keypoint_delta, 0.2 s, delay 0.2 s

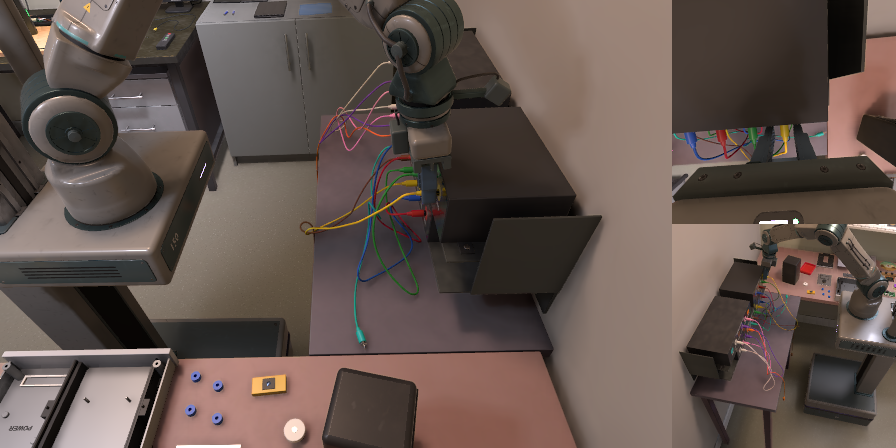R 118 395 470, 13 99 0, 0 0 -100, 26. Base. Camera 1427, -3 70 71, 100 4 0

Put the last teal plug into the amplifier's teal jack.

R460491494497501498502500498 B500500500
